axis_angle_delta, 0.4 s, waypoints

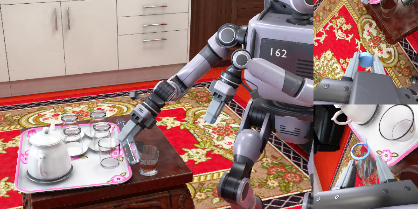R 529 -448 156, 58 -42 -69, -79 -8 -61, 47. L 465 -171 265, 34 -31 -89, -94 -1 -35, 32. Camera 1750 272 908, -82 -40 -41, -44 90 1

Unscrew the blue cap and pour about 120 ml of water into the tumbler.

right position: 0.2 -2.9 0.0; rotation: 0.79 0.02 -0.62 13.4; gripper: 4.2
left position: 0.0 0.0 0.0; gripper: 2.2
